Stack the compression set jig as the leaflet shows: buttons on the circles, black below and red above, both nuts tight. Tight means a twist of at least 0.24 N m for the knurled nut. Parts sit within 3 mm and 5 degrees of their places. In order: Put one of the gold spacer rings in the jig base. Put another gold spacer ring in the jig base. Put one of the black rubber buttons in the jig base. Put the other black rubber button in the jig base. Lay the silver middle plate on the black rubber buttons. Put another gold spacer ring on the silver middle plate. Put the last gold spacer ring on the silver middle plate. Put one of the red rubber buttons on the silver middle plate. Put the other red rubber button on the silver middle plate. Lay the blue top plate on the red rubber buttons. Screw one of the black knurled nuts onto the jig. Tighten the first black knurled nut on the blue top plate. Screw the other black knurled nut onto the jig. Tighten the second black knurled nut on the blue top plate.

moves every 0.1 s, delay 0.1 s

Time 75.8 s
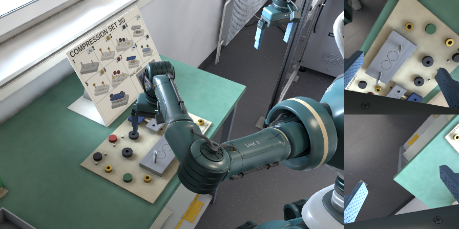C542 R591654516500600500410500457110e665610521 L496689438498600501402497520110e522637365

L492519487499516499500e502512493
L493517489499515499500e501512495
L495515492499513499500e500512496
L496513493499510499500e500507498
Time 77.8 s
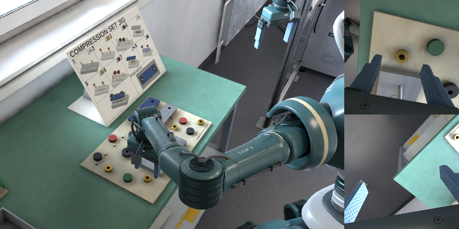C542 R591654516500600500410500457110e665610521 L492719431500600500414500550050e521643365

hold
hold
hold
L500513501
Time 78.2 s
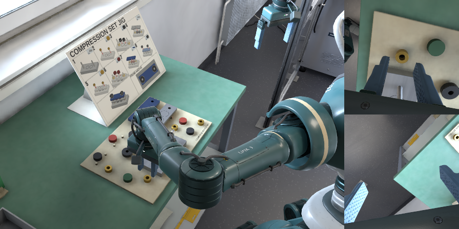C542 R591654516500600500410500457110e665610521 L492718431500600500414500550037e521643364

L500525502
L500528502
L500521501
L500512500
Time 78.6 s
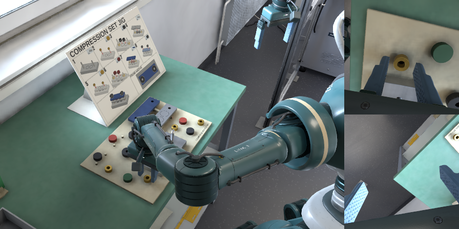C542 R590654516500600500410500457110e665610521 L492728431501600500414501550037e519645367

L500504500
hold
L501500499500500501476
L500499500
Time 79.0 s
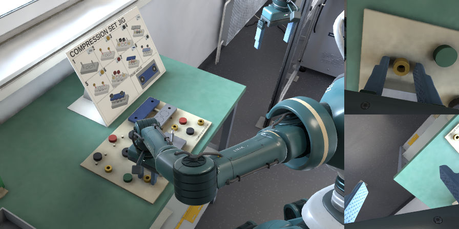C542 R591654516500600500410500457110e665610521 L492729431500600500414500550033e519645367

L500499500500500500500
hold
hold
hold
L500487500
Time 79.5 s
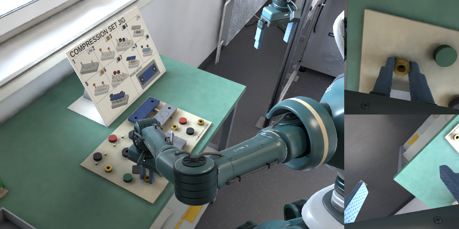C542 R591654516500600500410500457110e665610521 L492729431500600500414500550023e519645367

L500472501
L501460503e506497492
L502456505e505502492
L503461509e501504497
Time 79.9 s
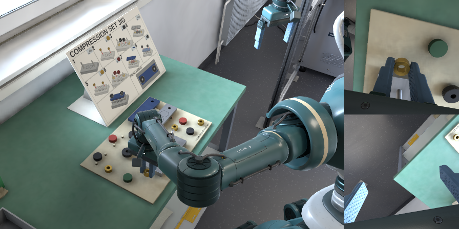C542 R591654516500600500410500457110e665610521 L492719432500600500414500550023e521644365

L505469513e496503505
L508482519
L509492523
L509502524
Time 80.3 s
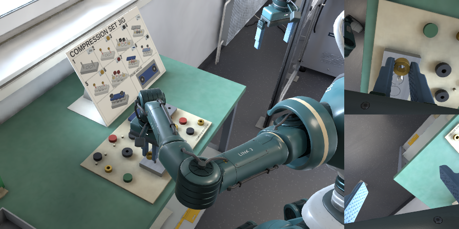C542 R591654516500600500410500457110e665610521 L495706438500600500414500550023e518646368

L508507521
L505507512
L502503504
hold
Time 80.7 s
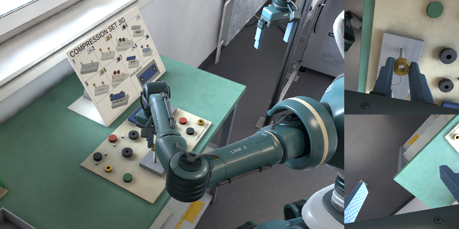C542 R591654516500600500410500457110e665610521 L498708445500600500414500550023e516649372

hold
hold
L500503500
L500505500
L500507500
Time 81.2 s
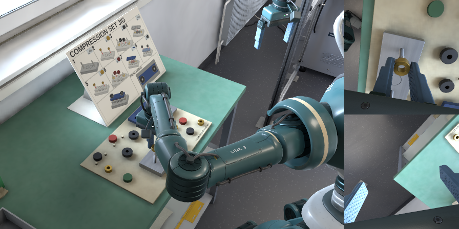C542 R591654516500600500410500457110e665610521 L498709445500600500414500550023e516649372

L500510500
L500518500
L500525500
L500528499
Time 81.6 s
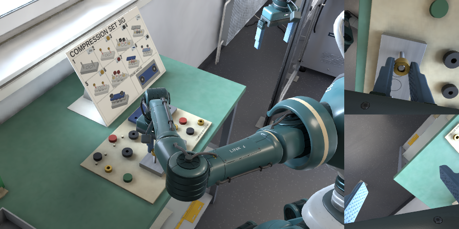C542 R591654516500600500410500457110e665610521 L498716445500600500414500550023e515649373

L500526499
L501516500
L500507500500500500515
L500502500
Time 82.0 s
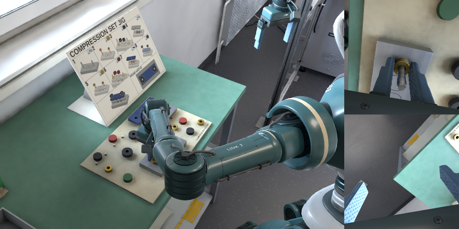C542 R591654516500600500410500457110e665610521 L498723445500600500414500550023e514650374

hold
hold
hold
hold
L500487500
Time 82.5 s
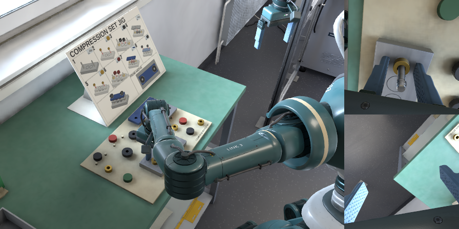C542 R591654516500600500410500457110e665610521 L498724445500600500414500550038e514650374

L500474501
L501466502
L502466505
L505472512
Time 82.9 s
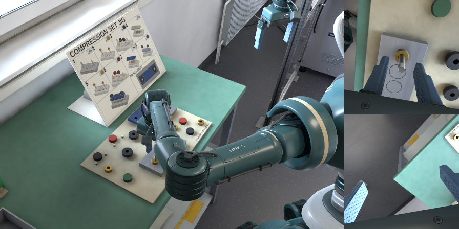C542 R591654516500600500410500457110e665610521 L498711446500600500414500550038e515649373

L508481521
L512491532500500500500
L514497540
L517499546
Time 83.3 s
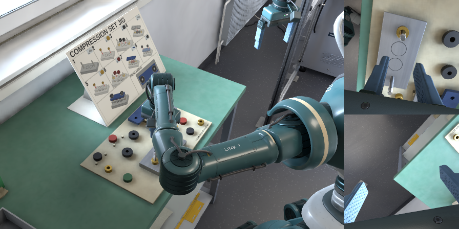C542 R591654516500600500410500457110e665610521 L502706458500600500414500550038e510655383

L518501548
L518503545
L516505541e495513541
L514509536
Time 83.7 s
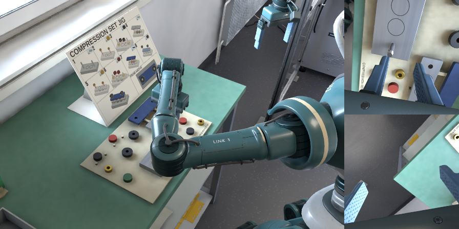C542 R591654516500600500410500457110e665610521 L509707476500600500413500550038e506663402

L512513532
L510519526
L507522520
L505523512
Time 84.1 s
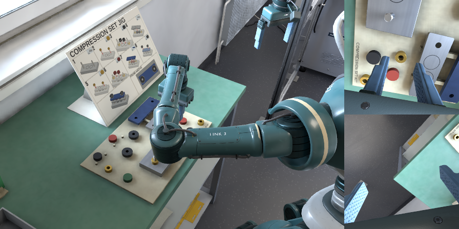C542 R591654516500600500410500457110e665611520 L513714488500600500413500550038e506668414

L502521506
L501513502
L500505500
hold
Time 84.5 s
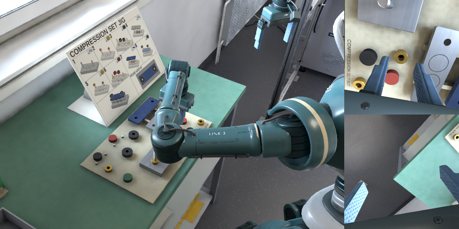C542 R591654516500600500410500457110e665611520 L514720490500600500413500550038e507670415

hold
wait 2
L501511500
L501521500
L501524500
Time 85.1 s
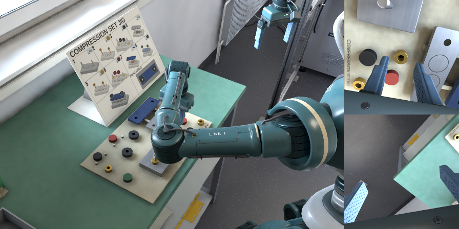C542 R591654516500600500410500457110e665611521 L514723490500600500413500550038e507671415

L500519500
L501511500
hold
hold
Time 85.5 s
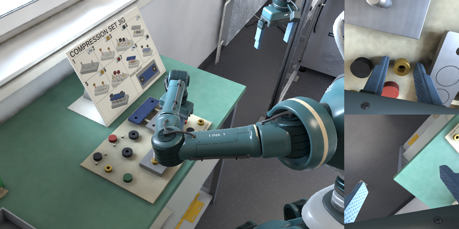C542 R591654516500600500410500457110e665611521 L514729490500600500413500550038e507673415

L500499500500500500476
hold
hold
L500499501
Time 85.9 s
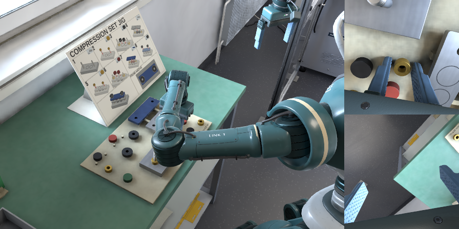C542 R591654516500600500410500457110e665611521 L514729490500600500413500550024e507673415

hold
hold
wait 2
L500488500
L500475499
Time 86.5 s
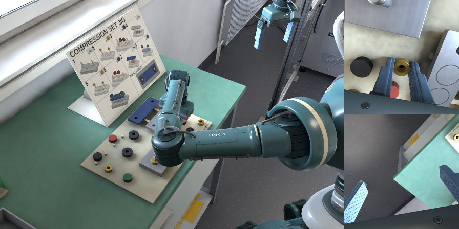C542 R591654516500600500410500457110e665611520 L514729490500600500413500550023e507673415

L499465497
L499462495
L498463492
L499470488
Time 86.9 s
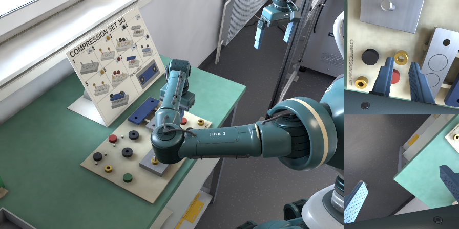C542 R591654516500600500410500457110e665611520 L514714488500600500413500550017e506668414

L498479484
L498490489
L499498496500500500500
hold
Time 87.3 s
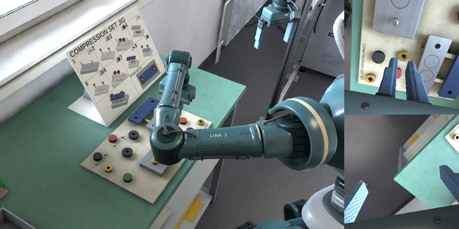C542 R591654516500600500410500457110e665611520 L514707483500600500413500550014e506666410

hold
L500504507500500500524
L501509513
L501518514
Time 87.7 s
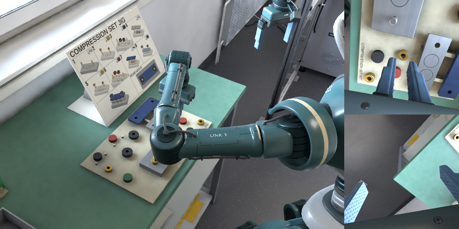C542 R591654516500600500410500457110e665611520 L514708486500600500413500550027e506667412

L500525511
L500526505
L500521502
L500512501
